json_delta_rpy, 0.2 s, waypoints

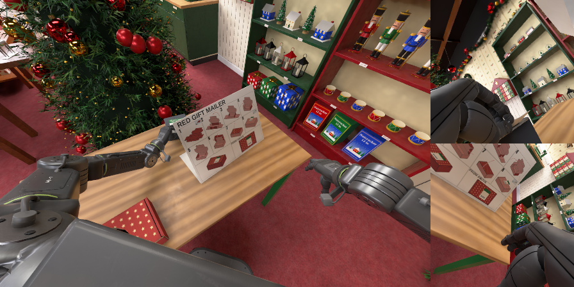R 422 -226 217, 6 -19 -98, 91 41 -2, 79, tips 13 -6 104, 18 85 105, 3 85 105, -11 85 102, -23 85 87. L 604 339 88, 77 -31 -56, -61 -5 -79, 0, tips 12 -36 103, 19 -43 104, 5 -45 104, -9 -36 47, -18 -35 42. Base. Head 15 52. Camera 128 21 683, 60 16 -79, 26 -97 0

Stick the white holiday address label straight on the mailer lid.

{"right": {"position": {"x": -1.1, "y": -1.1, "z": 0.1}, "rotation": {"roll": 0.6, "pitch": 0.1, "yaw": 0.5}, "grip": 0.99, "thumb": {"thumb_x": -0.1, "thumb_y": -0.2, "thumb_z": 0.3}, "index": {"index_x": 0.2, "index_y": -0.8, "index_z": -0.1}, "ring": {"ring_x": 0.0, "ring_y": 0.2, "ring_z": 0.0}, "little": {"little_x": 0.2, "little_y": -0.4, "little_z": 0.4}}, "left": {"position": {"x": -20.2, "y": -9.2, "z": 47.7}, "rotation": {"roll": -0.4, "pitch": 0.8, "yaw": -0.6}, "thumb": {"thumb_x": 6.5, "thumb_y": -33.0, "thumb_z": -22.9}, "index": {"index_x": -4.7, "index_y": 20.7, "index_z": -13.2}, "middle": {"middle_x": -2.0, "middle_y": 18.9, "middle_z": -12.8}, "ring": {"ring_x": -0.3, "ring_y": 0.6, "ring_z": 0.6}, "little": {"little_x": 0.3, "little_y": 0.0, "little_z": 0.0}}, "base": {"forward": -0.1, "left": 0.0, "turn_left": 0.0}}
